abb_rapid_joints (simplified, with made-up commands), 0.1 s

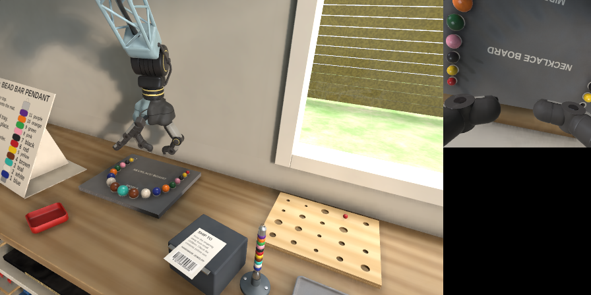R joints -9 58 12 76 -13 45 -81, 845 237 87, 3 4 -100, -26 96 3, 31, tips 0 -28 158, 30 122 160, 0 26 160, -30 124 157. Torso joints 634. Camera 277 -290 480, 79 42 -44, 48 -88 3
MoveAbsJ [-9.1,57.8,12.2,76.2,-12.6,44.8,-80.9], v10, fine, tool0;
g_MoveTo 31.3;
Set_thumb [0.0,-28.5,157.9];
Set_index [30.3,121.8,159.6];
Set_middle [0.0,26.1,160.4];
Set_ring [-30.3,124.0,157.4];
Set_torso [633.8];

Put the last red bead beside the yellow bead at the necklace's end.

MoveAbsJ [-4.3,55.8,13.1,79.6,-13.3,42.9,-85.6], v400, fine, tool0;
Set_thumb [0.0,-28.3,158.0];
Set_index [30.3,125.1,157.3];
Set_middle [0.0,26.2,160.3];
Set_ring [-30.3,124.3,157.1];
